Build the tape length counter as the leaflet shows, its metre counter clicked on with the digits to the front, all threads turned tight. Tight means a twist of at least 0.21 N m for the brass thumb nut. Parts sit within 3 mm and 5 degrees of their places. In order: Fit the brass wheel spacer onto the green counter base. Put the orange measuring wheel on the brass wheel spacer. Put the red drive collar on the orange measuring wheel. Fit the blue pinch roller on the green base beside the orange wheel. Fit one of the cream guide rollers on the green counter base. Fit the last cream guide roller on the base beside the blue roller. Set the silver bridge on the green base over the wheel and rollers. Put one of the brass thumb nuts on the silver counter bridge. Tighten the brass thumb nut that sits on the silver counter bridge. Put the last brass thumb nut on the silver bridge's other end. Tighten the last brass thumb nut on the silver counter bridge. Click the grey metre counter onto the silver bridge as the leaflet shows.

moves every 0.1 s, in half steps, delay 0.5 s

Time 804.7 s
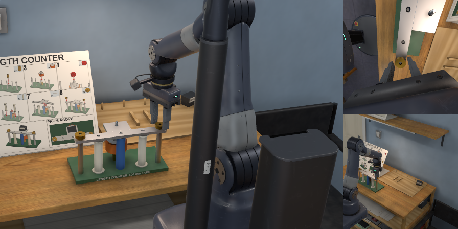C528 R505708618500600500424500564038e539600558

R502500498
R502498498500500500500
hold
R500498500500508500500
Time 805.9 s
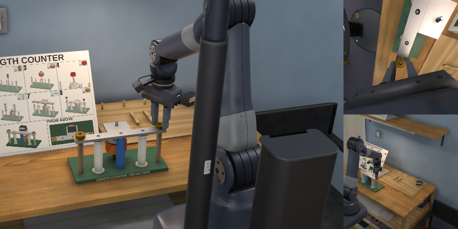C528 R505708618500600500426499567028e539600558

R500498500500612500500
R500498500500612500500
R500498500500612500500
R500498500500612500500
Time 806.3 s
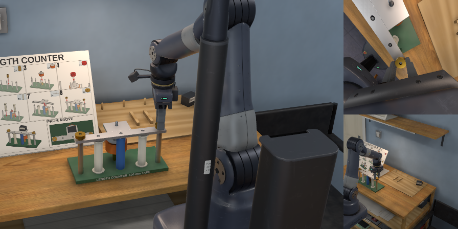C528 R505708618500600501500499600028e539600558

R500498502500612500500
R500498502500612500500
R502498502500612500500
R502498502500610500500
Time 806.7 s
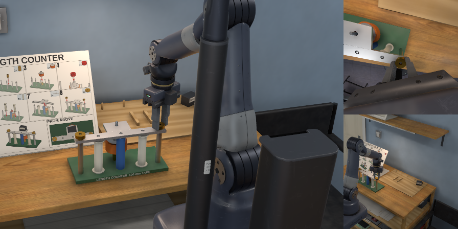C528 R505708618500600501573500569028e539600558

R502498502500612500500
R502498500500612500500
R502498500500610500500
R502496500500604500500
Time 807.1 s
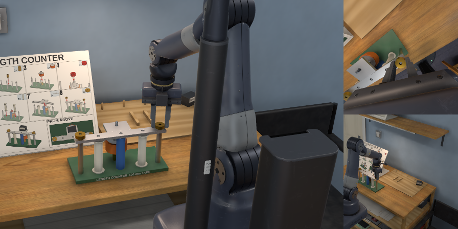C528 R505708618500600500600500492028e539600559

R502496500500566500500
hold
R502498500500508500500
hold
